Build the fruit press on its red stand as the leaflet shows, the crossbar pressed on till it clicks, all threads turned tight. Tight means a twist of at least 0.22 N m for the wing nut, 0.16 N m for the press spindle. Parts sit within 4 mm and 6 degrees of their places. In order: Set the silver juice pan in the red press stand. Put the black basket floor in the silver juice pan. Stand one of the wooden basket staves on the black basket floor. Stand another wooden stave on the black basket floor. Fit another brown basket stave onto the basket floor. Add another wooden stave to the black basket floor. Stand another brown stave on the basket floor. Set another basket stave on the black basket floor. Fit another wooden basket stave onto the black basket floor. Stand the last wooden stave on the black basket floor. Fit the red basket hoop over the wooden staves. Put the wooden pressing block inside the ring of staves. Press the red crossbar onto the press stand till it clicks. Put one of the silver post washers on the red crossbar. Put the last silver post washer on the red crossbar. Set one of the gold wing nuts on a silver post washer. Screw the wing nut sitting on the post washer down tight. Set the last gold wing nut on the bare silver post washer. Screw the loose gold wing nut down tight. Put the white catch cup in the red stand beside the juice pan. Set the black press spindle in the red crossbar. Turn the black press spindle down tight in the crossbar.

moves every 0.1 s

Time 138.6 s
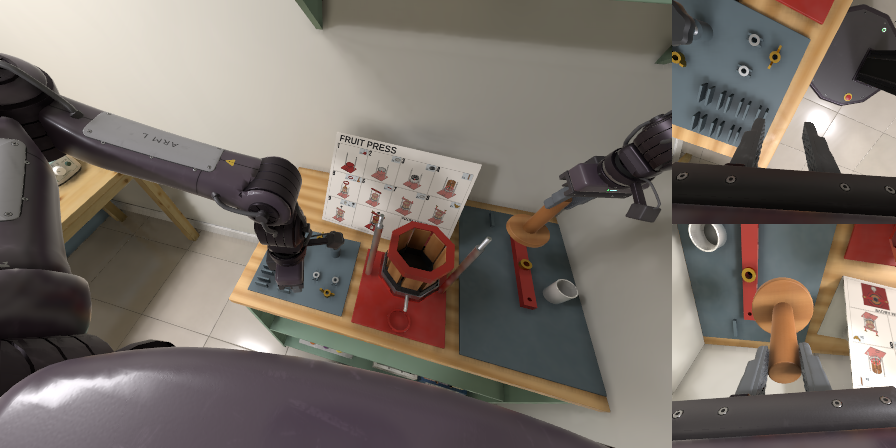C554 R623609343501597526400500504031e627534251 L480637309500600500506500400040e414536312 E511554

R439475501500493500500e493489511
R439476500500493500500e491488514
R439477499500493501500e488481515
R438479495500493501500e488480513
R438481490500493500500e487480512
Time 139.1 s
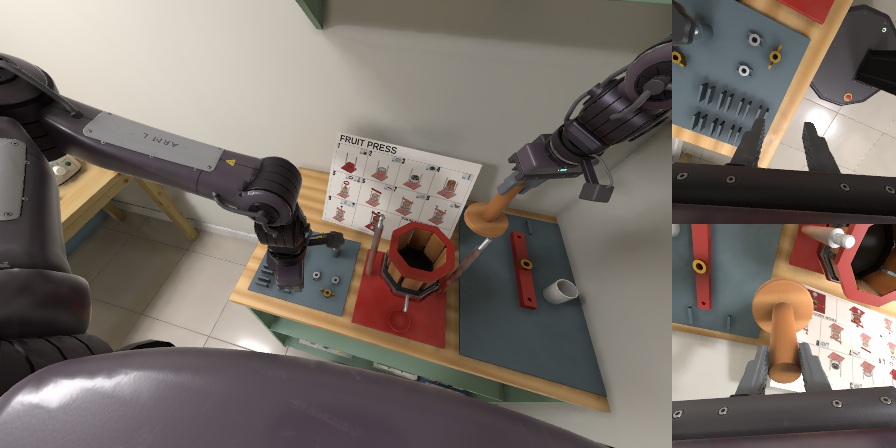C554 R594598342498597526400500492031e623526256 L480637309500600500506500400040e414536312 E511554

R439487483500493500500e487481510
R441491478500493500500e488485510
R442495473500493501500e490490510
R446500471500493501500e490493511
R455507474500494500500
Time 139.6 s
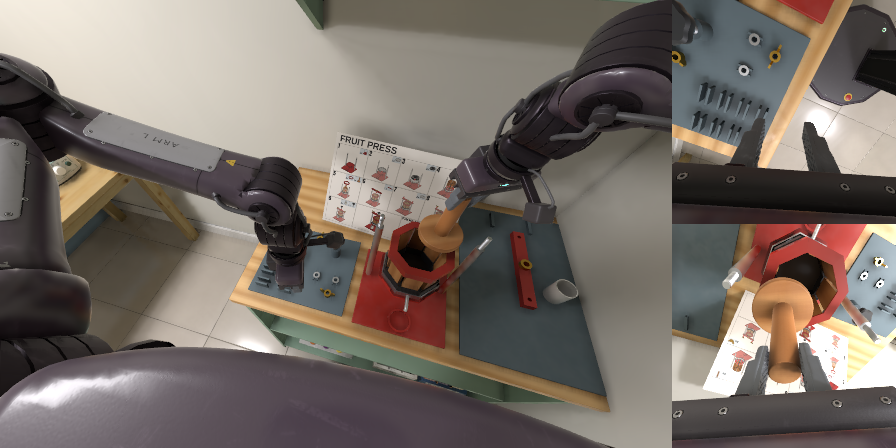C554 R560595329495597525402500478031e617518260 L480637309500600500506500400040e414536313 E511554

R466512480500496500500
R482509489
R495502496500499501500
hold
hold
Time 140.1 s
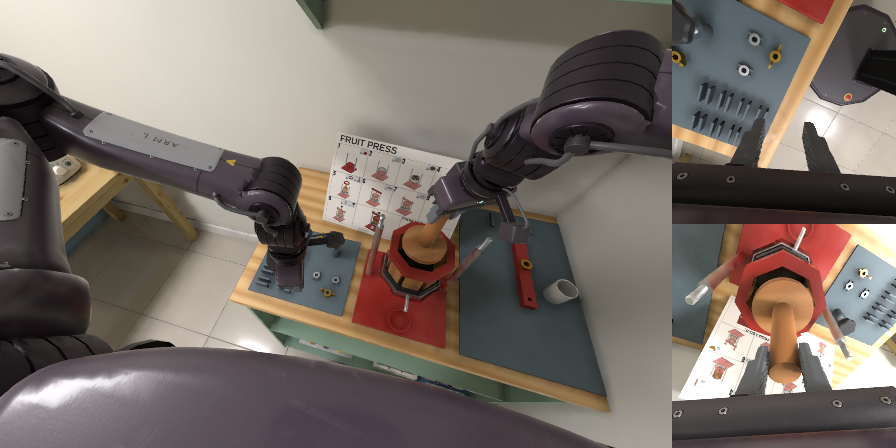C554 R553598325493597525403500475031e616519263 L480637309500600500506500400040e414536312 E511554

hold
hold
hold
R500500500
hold
hold
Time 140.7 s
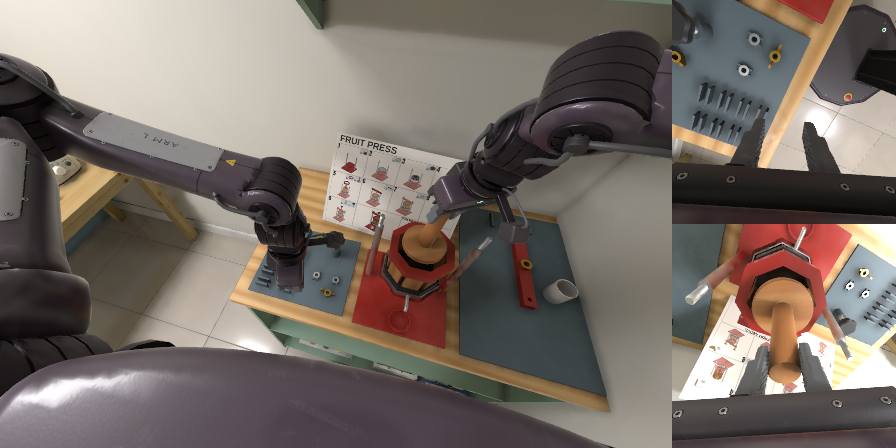C554 R553598325493597525403500475031e616519263 L480637309500600500506500400040e414536312 E511554

hold
R500500498
R500501497501500500500
R500505497
R500509498
R500513499
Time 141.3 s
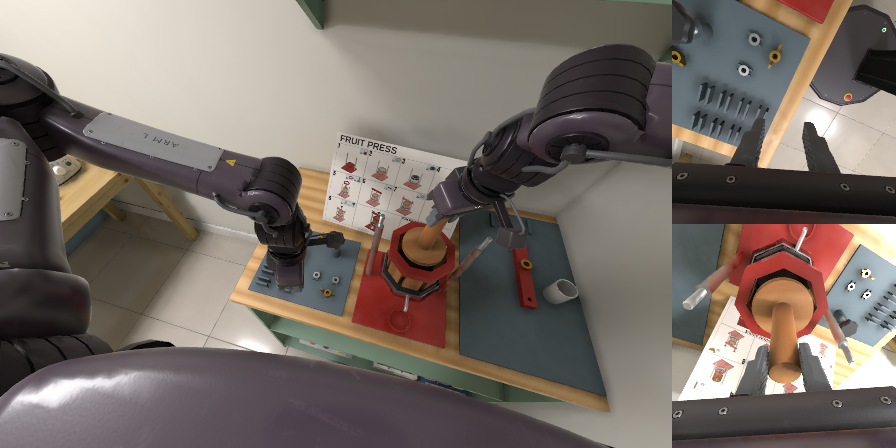C554 R553601325493596526403500475031e616520264 L480637309500600500506500400040e414536313 E511554

R500518499
R500524499
R500530498e498510509
R499532498
R499532499
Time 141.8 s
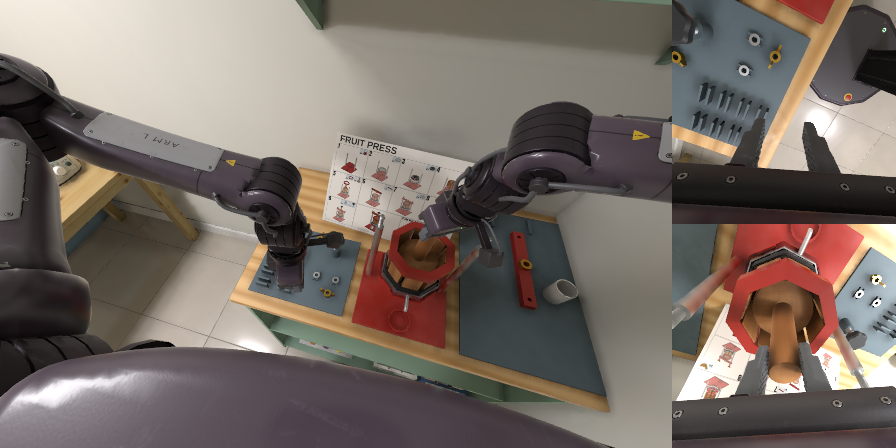C554 R553615325493596526403500475031e616526267 L480637309500600500506500400040e414536312 E511554

R500532499
R500530499
R500524498
R500515498
R500506498e496501504
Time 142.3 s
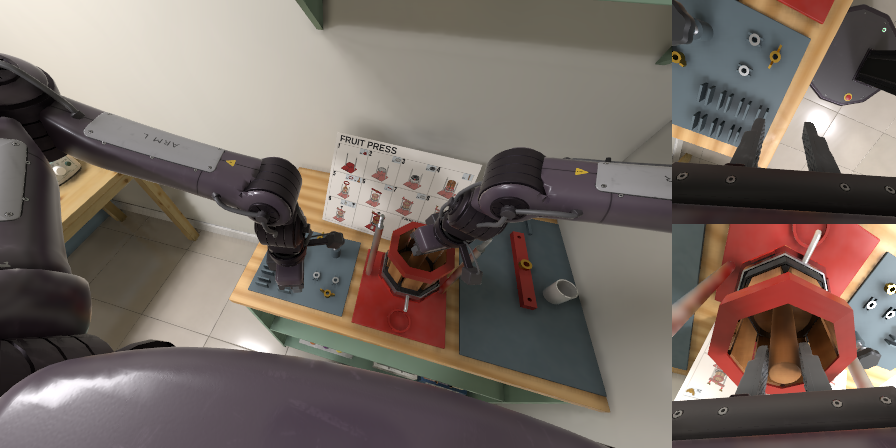C554 R553630324493596526403500475031e616533271 L480637309500600500506500400040e414536312 E511554

hold
hold
hold
R500500499500500500516
hold
hold
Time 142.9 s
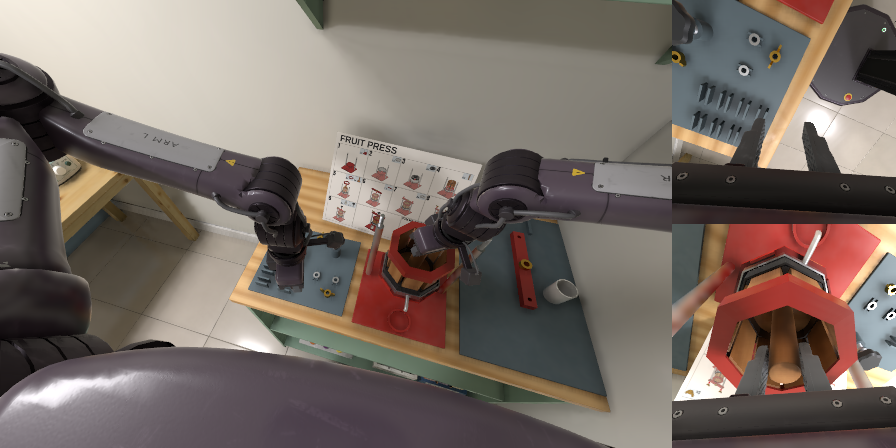C554 R553630324494597525403500475035e615532271 L480637309500600500506500400040e414536312 E511554

hold
hold
hold
R501482495
R504465491499498500505
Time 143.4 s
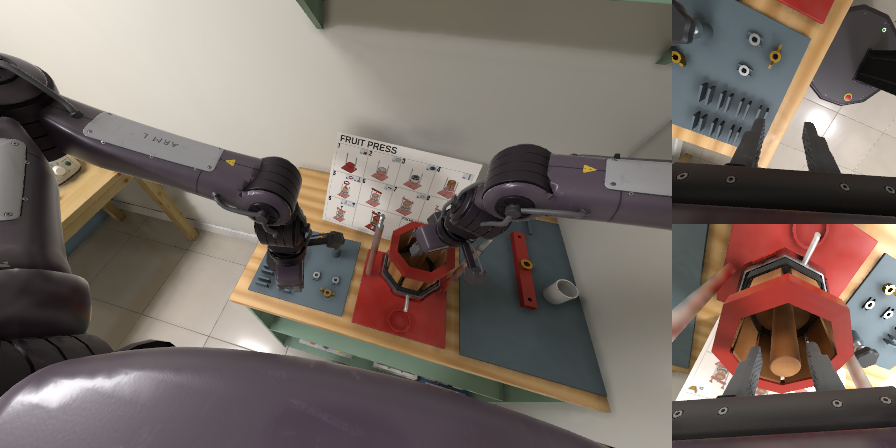C554 R554625323493596525403500475047e616531270 L480637309500600500506500400040e414536312 E511554

R512458492495493498500
R523460497491489497500e502480486
R535472507489487496500
R543487517489486495500
R547499520490486495500
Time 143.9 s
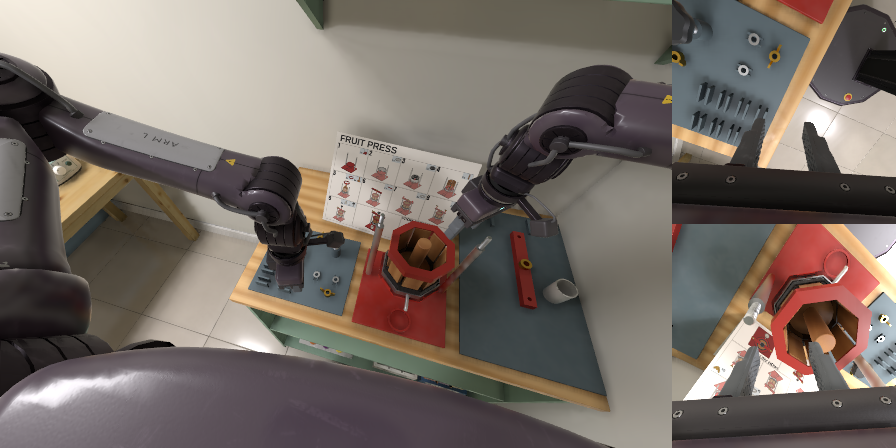C554 R571611327496600507411500454052e617523265 L480637309500600500506500400040e414536313 E511554

R547507519490486494500
R547516515491485493500e484498520
R546522511491485493500e483501522
R544528507492486493500e483508524
R542532504492486492500
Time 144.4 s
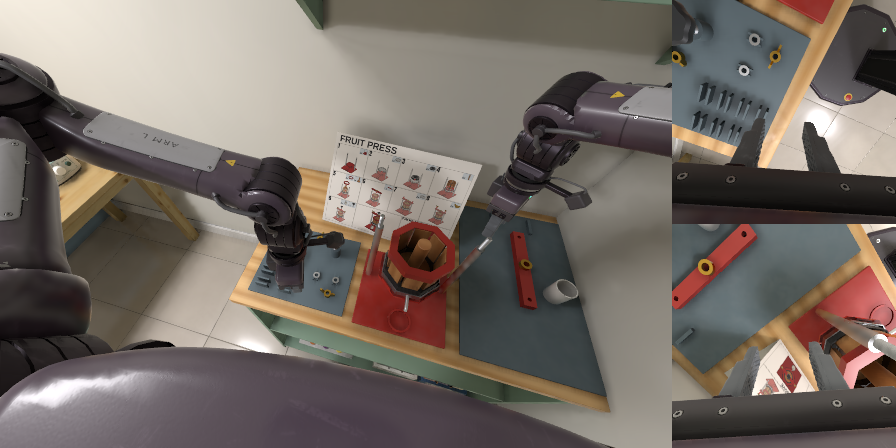C554 R597623334508599490427499432052e610524274 L480637309500600500506500400040e414536312 E511554

R541535502493486491500
R540536502493486491500
R539537501493486490500e485529522
R538537502494485490500e489536518
R539537502495485490500e491538514
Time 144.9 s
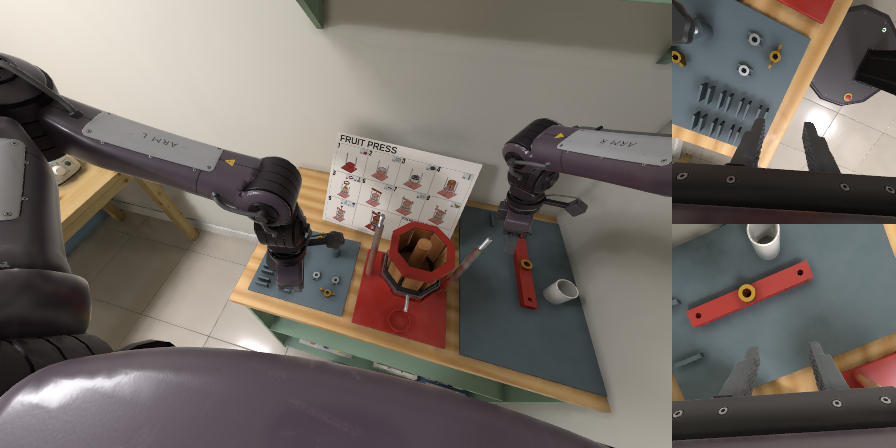C554 R619643336529594482448499414052e603537284 L480637309500600500506500400040e414536312 E511554

R539537502495486490500e491540513
R539537502496486489500e489544511
R538536502496486489500e488544505
R534533500497487490500e489542504
R526528499498490492500e490536499
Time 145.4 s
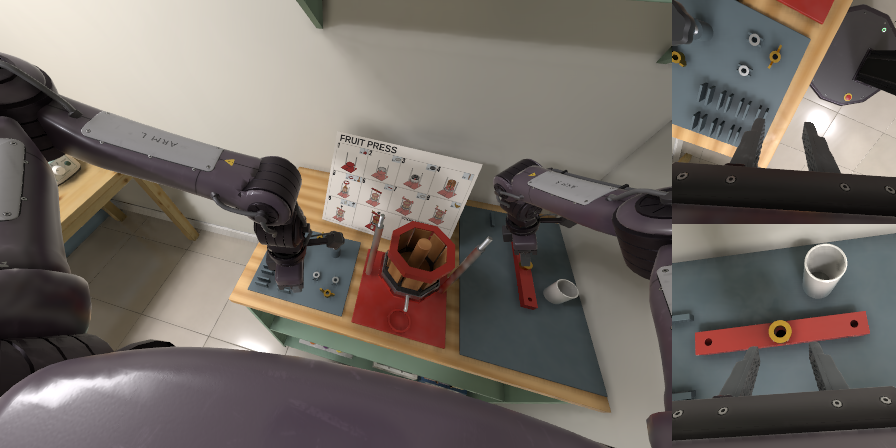C554 R639662337550585484471499404052e598559288 L480637308500600500506500400040e414536312 E511554

R515516498500494495500
hold
R499499499
hold
R499500498
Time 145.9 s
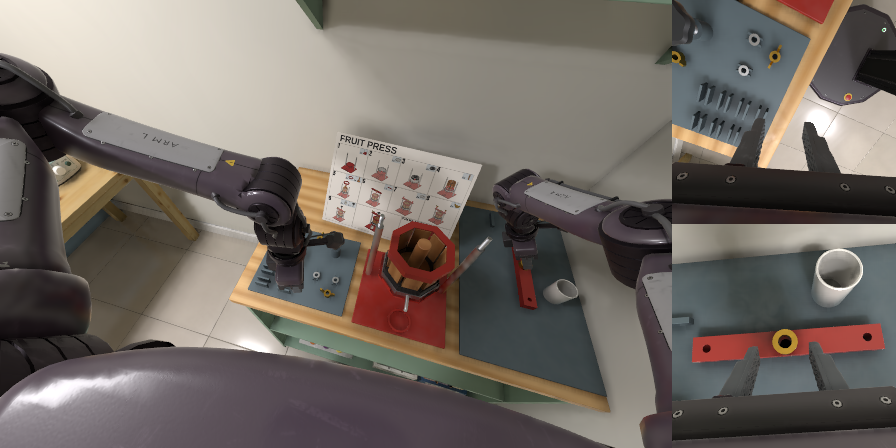C554 R642665338553584486474500403052e598563287 L480637309500600500506500400040e414536312 E511554

R502504497
R506509496
R508511496500501500500e491521500
R508512496e490523499
R506510496e490519499
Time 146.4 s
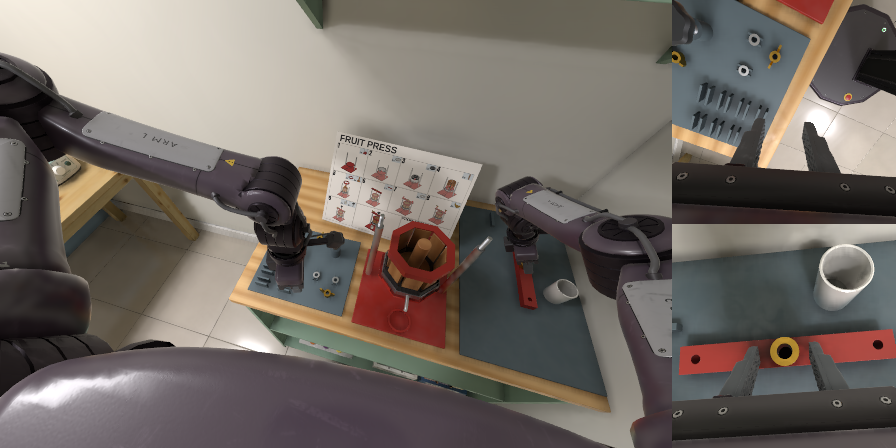C554 R646671336553584485473500404052e596570287 L480637309500600500506500400040e414536312 E511554

R504506497e491514500
R502502497e492509501
hold
hold
R499498497500500500469
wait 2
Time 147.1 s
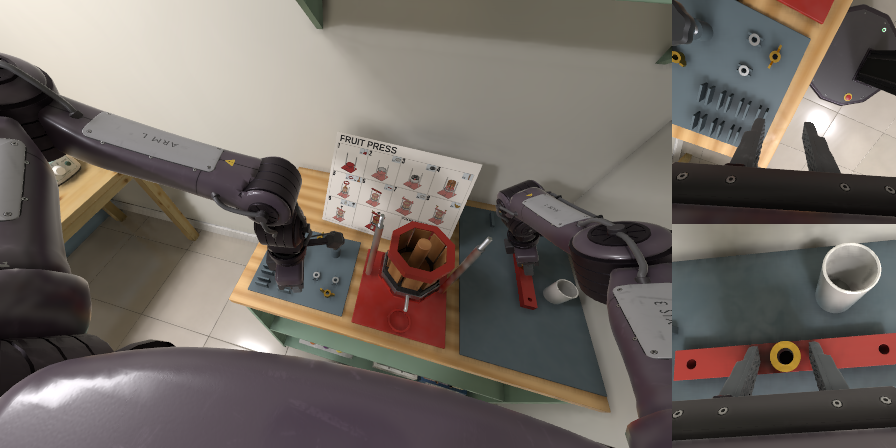C554 R647673336553584485473500404052e595573286 L480637309500600500506500400040e414536312 E511554

hold
hold
hold
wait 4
R498498497
R498497496
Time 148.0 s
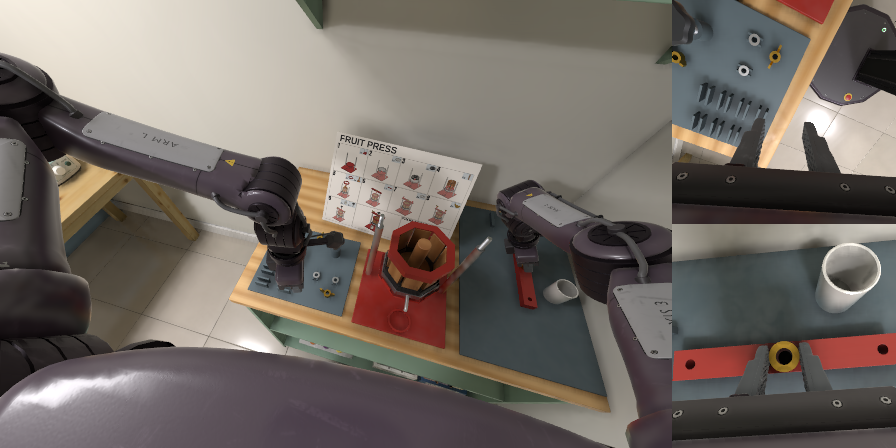C554 R647673336553584485473500404031e595573286 L480637309500600500506500400040e414536312 E511554

hold
hold
hold
R500480498500497500500
R500461499500492500500
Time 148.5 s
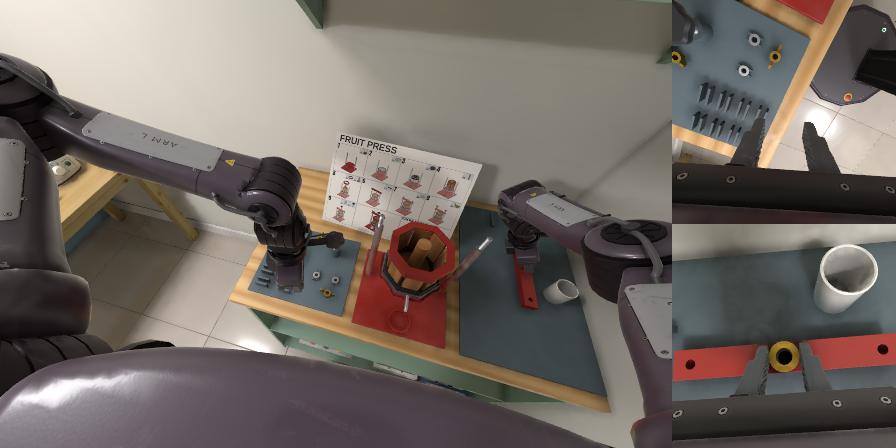C554 R646670335553584486475500403031e599569285 L480637308500600500506500400040e414536312 E511554

R500446500501487500500
R498439500500483500500
R497435501500482500500
R496435502500481500500
R489436502500480500500
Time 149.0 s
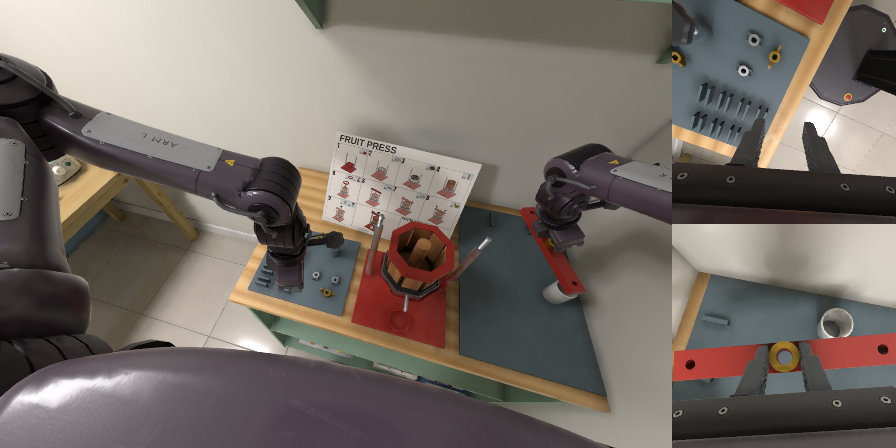C554 R646642337554584502503500400031e618544270 L480637308500600500506500400040e414536312 E511554

R480438501500481499500
R467445501500481499500
R457452500500481500500
R448461500500481500500
R443468500500480500500e495480499
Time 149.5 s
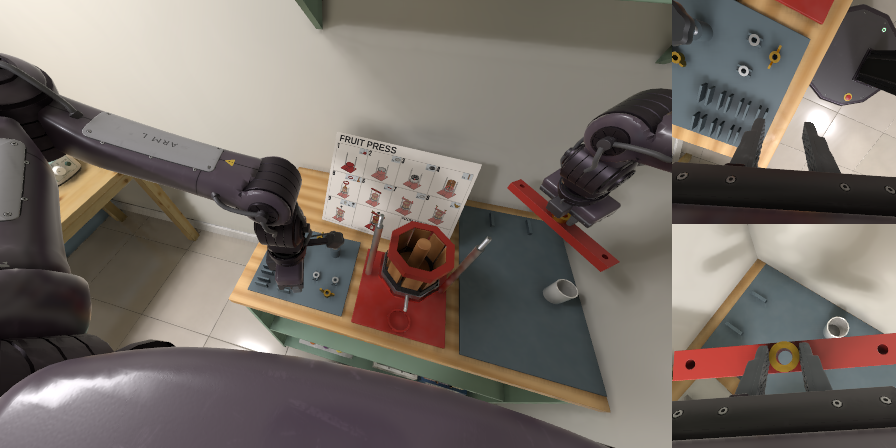C554 R627611337549584524543500410031e624532258 L480637309500600500506500400040e414536312 E511554

R439472500500480500500e489471503
R438473499500481500500e487473506
R438474497500481500500e485473506
R437476495500480500500e485475506
R436481491500480500500e482475507
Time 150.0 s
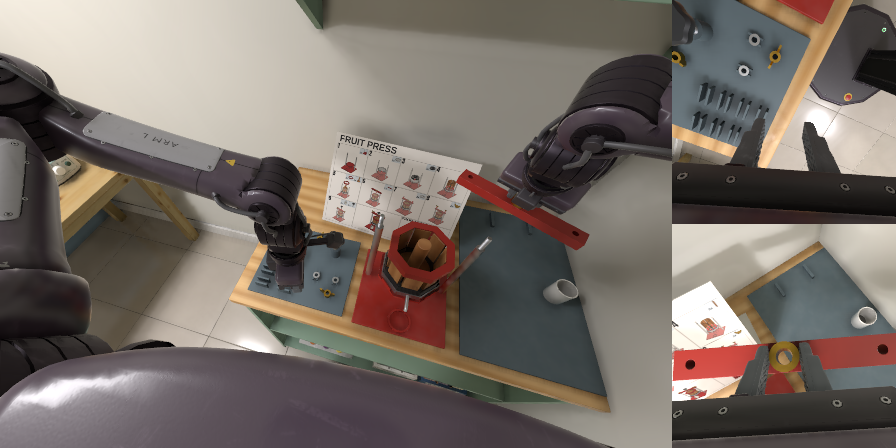C554 R595597336537584540574500432031e618517258 L480637309500600500506500400040e414536312 E511554

R436485488500481500500e480475508
R436490485500480500500e481481510
R437495481500480500500e483487512
R443501481500482501500e483491513
R452505483499485501500
